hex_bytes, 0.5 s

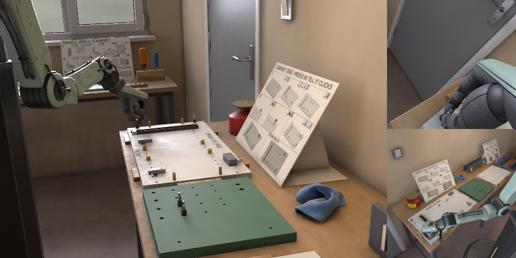R -231 434 1591, 6 100 5, 79 -8 61, 0, tips 20 47 148, 22 67 150, 8 53 79, -14 50 70. Base. Camera 457, -1 28 96, 100 4 0

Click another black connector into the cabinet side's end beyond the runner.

7FF7FF7E3800800800FF87F378081C7F686281B8008008007FB80081D800800800
